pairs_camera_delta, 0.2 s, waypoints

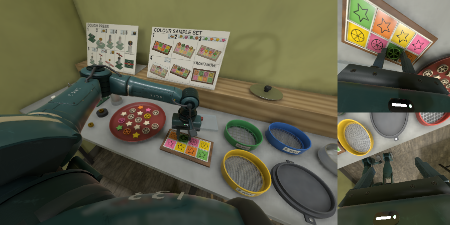R 377 174 199, 0 74 67, 87 33 -37, 110. L 68 109 553, -1 74 67, -99 -9 9, 40. Base. Head 30 42. Camera 483, 0 -74 -67

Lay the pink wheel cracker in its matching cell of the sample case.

L: position x=-4 y=-17 z=-13 rotation rx=+0.0 ry=-0.7 rz=-0.7 | base forward=+0 left=+0 turn_left=+0.0 | head pan=-0.1 tilt=+0.0
